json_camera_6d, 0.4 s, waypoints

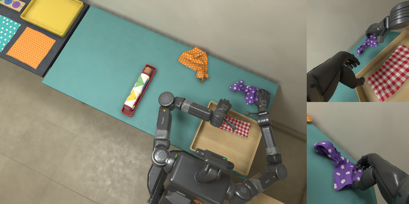R 694 -38 1675, 9 -26 96, 16 -95 -27, 49, tips 15 15 124, 21 79 125, 4 79 125, -12 79 122, -28 81 109. L 432 50 1539, 7 17 98, -60 80 -10, 43, tips 15 -17 124, 21 -76 125, 4 -76 125, -13 -77 122, -28 -78 110. Base. Camera 1626, 1 -28 -96
{"right": {"position": [0.694, -0.038, 1.675], "rotation": [-0.983, -0.176, 0.046, 0.157, -0.949, -0.274], "gripper": 0.049, "thumb": [0.015, 0.015, 0.124], "index": [0.021, 0.079, 0.125], "middle": [0.004, 0.079, 0.125], "ring": [-0.012, 0.079, 0.122], "little": [-0.028, 0.081, 0.109]}, "left": {"position": [0.432, 0.050, 1.539], "rotation": [0.798, 0.581, -0.158, -0.598, 0.795, -0.096], "gripper": 0.043, "thumb": [0.015, -0.017, 0.124], "index": [0.021, -0.076, 0.125], "middle": [0.004, -0.076, 0.125], "ring": [-0.013, -0.077, 0.122], "little": [-0.028, -0.078, 0.110]}, "base": [0.000, 0.000, 0.000]}

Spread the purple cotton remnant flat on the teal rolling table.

{"right": {"position": [0.681, -0.030, 1.674], "rotation": [-0.960, -0.269, 0.073, 0.243, -0.936, -0.253], "gripper": 0.046, "thumb": [0.015, 0.016, 0.124], "index": [0.021, 0.077, 0.125], "middle": [0.004, 0.077, 0.125], "ring": [-0.012, 0.077, 0.122], "little": [-0.028, 0.081, 0.109]}, "left": {"position": [0.432, 0.050, 1.539], "rotation": [0.796, 0.584, -0.159, -0.601, 0.793, -0.102], "gripper": 0.043, "thumb": [0.015, -0.017, 0.124], "index": [0.021, -0.076, 0.125], "middle": [0.004, -0.076, 0.125], "ring": [-0.013, -0.077, 0.122], "little": [-0.028, -0.079, 0.110]}, "base": [-0.001, 0.000, 0.000]}
